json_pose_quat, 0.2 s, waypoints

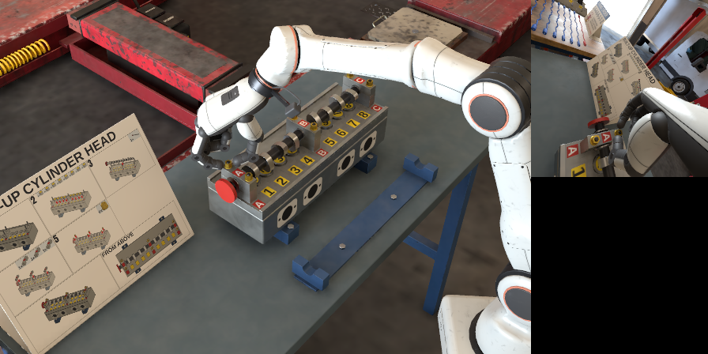R 632 -277 185, 0 0 -100, 98 20 0, 8, tips 24 44 154, 27 83 157, 9 63 99, -14 59 88, -31 58 79. Base. Camera 478 805 1178, 5 -73 -68, -100 -7 0
{"arm": {"position": [0.632, -0.277, 0.185], "rotation": [0.001, -0.634, -0.774, 0.000], "gripper": 0.008, "thumb": [0.024, 0.044, 0.154], "index": [0.027, 0.083, 0.157], "middle": [0.009, 0.063, 0.099], "ring": [-0.014, 0.059, 0.088], "little": [-0.031, 0.058, 0.079]}, "base": [0.000, 0.000, 0.000]}

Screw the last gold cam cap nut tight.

{"arm": {"position": [0.632, -0.278, 0.186], "rotation": [0.000, -0.634, -0.773, -0.001], "gripper": 0.002, "thumb": [0.012, 0.049, 0.154], "index": [0.038, 0.079, 0.157], "little": [-0.030, 0.058, 0.078]}}
